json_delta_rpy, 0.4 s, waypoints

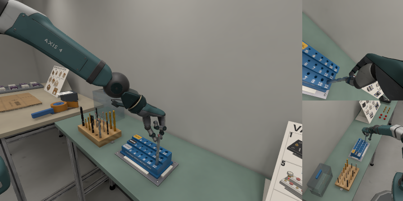R 433 -445 166, -8 -26 -96, 84 -53 7, 0, tips 16 37 124, 16 58 125, 7 45 62. Base. Camera 15 -613 460, 85 40 -33, 44 -90 2

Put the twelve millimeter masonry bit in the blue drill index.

{"arm": {"position": {"x": 0.1, "y": 0.1, "z": -10.2}, "rotation": {"roll": 0.0, "pitch": -0.1, "yaw": 0.0}, "thumb": {"thumb_x": 0.5, "thumb_y": 7.0, "thumb_z": -2.2}, "index": {"index_x": 1.0, "index_y": -7.4, "index_z": -2.4}, "middle": {"middle_x": 0.0, "middle_y": 0.0, "middle_z": -0.1}}, "base": {"forward": 0.2, "left": 0.0, "turn_left": 0.0}}
